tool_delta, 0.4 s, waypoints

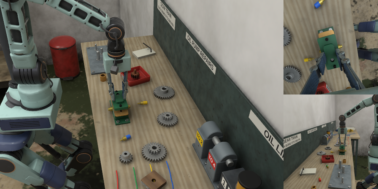R -95 723 976, -1 100 1, -97 -1 -23, 32. Base. Camera 814, 0 60 80, 100 0 0

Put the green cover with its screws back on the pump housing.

R501501514500500500488 B500500500
